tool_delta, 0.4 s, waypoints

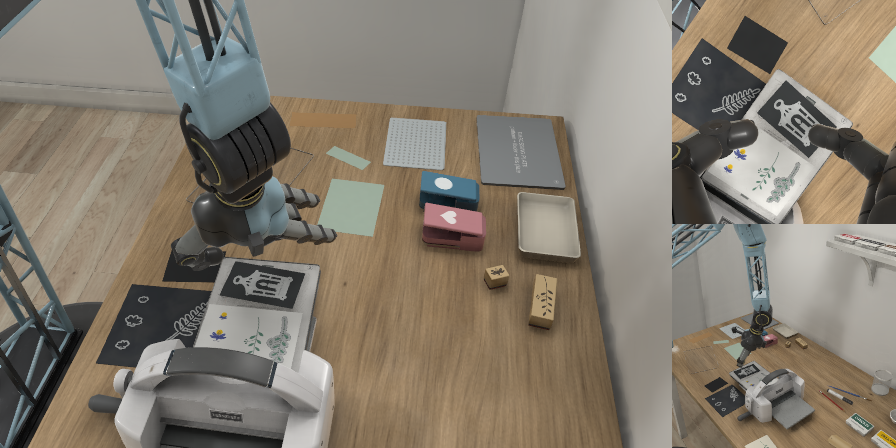R -146 652 613, -14 93 33, 90 -2 43, 48, tips 0 -37 159, 30 123 158, 0 34 160, -30 123 158. Camera 1557, -1 70 71, 100 1 0

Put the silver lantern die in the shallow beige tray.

R495499519513481454499t500501499i500502498m500500500r500502498
